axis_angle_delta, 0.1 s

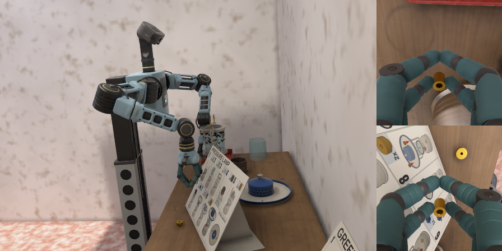R 241 -462 917, -1 1 -100, -100 9 1, 0, tips 18 -6 130, 19 7 130, -19 15 131, -19 -14 131. L 302 120 827, -1 1 -100, 100 -10 -1, 0, tips 19 7 130, 19 -6 130, -19 -14 131, -19 14 131. Base. Camera 342 -1699 1414, -7 97 -21, 99 5 -9

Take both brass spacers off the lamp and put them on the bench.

right position: -1.7 -5.0 -5.0; rotation: -0.95 -0.32 0.02 0.6; gripper: 0.0; thumb: 0.0 0.1 0.0; index: 0.0 -0.4 -0.1; middle: 0.0 -0.4 -0.1; ring: 0.0 0.4 -0.1
left position: -0.1 0.1 -5.1; rotation: -0.34 -0.94 0.06 0.7; thumb: 0.0 -0.1 0.0; index: 0.0 0.3 -0.1; middle: 0.0 0.6 -0.2; ring: 0.0 -0.6 -0.2
base: 0.0 0.0 0.0
